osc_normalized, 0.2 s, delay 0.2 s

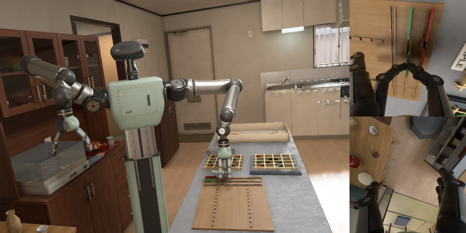R 445 -327 356, 0 0 -100, 0 100 0, 126, tips 0 -75 145, 23 74 147, 0 74 147, -23 74 147. L 336 398 59, 10 -5 -99, -90 42 -11, 0, tips 0 10 144, 23 -94 137, 0 -8 146, -23 -93 137. Base. Camera 1659 -128 687, -96 20 -20, 23 97 -11

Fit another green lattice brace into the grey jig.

[-0.003, 0.002, 0.002, 0.000, 0.000, 0.000, -1.00, 0.000, 0.000, 0.000, 0.000, 0.000, 0.000, 0.000, 0.000, 0.000, 0.000, 0.000, 0.000, -0.139, 0.296, 0.012, 0.002, 0.001, 0.155, 0.99, 0.000, 0.000, 0.000, 0.000, 0.030, 0.018, 0.000, 0.000, 0.000, 0.000, 0.032, 0.018, 0.000, 0.000, 0.000]
